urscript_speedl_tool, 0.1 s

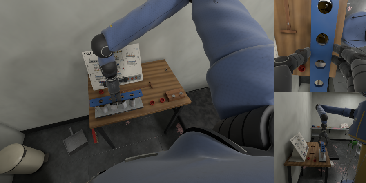R -134 632 422, -1 100 2, 25 2 -97, 46, tips 0 -32 182, 15 37 183, -15 36 183. Head -22 53. Camera 783, 0 81 59, 100 0 0

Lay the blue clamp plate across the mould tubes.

speedl(in_tool([0.010, -0.003, 0.016, 0.00, 0.00, 0.00]), a=5)
rq_move(202)
set_thumb([0.000, 0.000, 0.000])
set_index([0.000, 0.000, 0.000])
set_middle([0.000, 0.000, 0.000])
set_head([0.00, 0.00])
